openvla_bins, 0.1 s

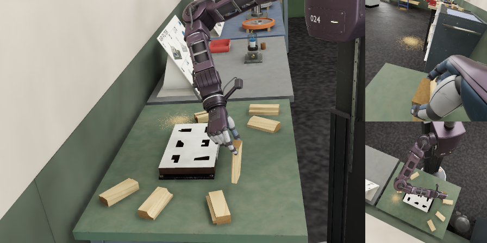R 144 66 1141, 55 82 19, -33 42 -85, 26, tips 12 13 104, 13 66 105, 5 38 53, -8 36 48, -19 35 43. Base. Camera 1565, -12 -89 -44

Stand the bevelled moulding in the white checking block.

120 122 135 131 150 142 35 128 128 128 128 128 128 128 128 128 128 128 128 128 128 128 128 128 128
